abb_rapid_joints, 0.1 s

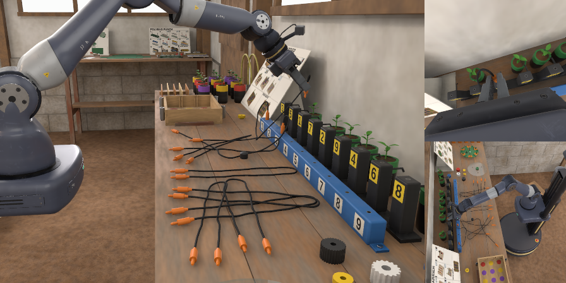R joints -17 55 45 -17 40 25, 793 176 186, 67 0 -74, 1 -100 1, 11. Torso joints 484. Base. Camera 391 -924 373, 12 95 -30, 99 -12 0
MoveAbsJ [-16.6,55.4,44.6,-17.0,40.3,24.9], vmax, fine, tool0;
g_MoveTo 10.6;
Set_torso [484.3];
Set_base [0.0,0.0,0.0];

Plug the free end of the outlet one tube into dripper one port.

MoveAbsJ [-16.9,56.3,49.1,-21.3,33.1,29.7], vmax, fine, tool0;
g_MoveTo 0.3;
Set_base [0.0,-0.1,0.0];
